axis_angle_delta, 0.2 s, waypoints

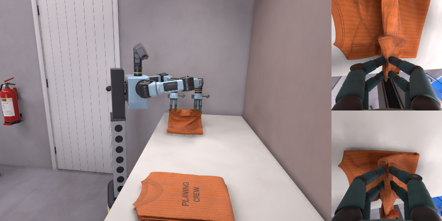R 510 -101 141, -8 -21 -97, -30 -93 23, 2, tips 19 -8 130, 19 10 131, -19 11 132, -19 -8 131. L 327 -39 141, -9 -21 -97, -29 -93 23, 2, tips 19 11 128, 19 -7 127, -19 -8 128, -19 10 129. Base. Camera -165 -1598 544, 26 93 -24, 97 -26 1

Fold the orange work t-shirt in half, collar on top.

right position: 0.7 1.5 -1.8; rotation: -0.92 0.36 -0.16 3.2; gripper: 0.0; thumb: 0.0 2.8 -1.8; index: 0.0 -4.1 -3.2; middle: 0.0 -4.1 -3.2; ring: 0.0 4.0 -3.3
left position: 0.7 1.7 -1.8; rotation: -0.92 0.35 -0.18 3.2; gripper: 0.0; thumb: 0.0 -2.2 -1.3; index: 0.0 3.1 -2.3; middle: 0.0 3.3 -2.4; ring: 0.0 -3.5 -2.5
base: 0.0 0.0 0.0
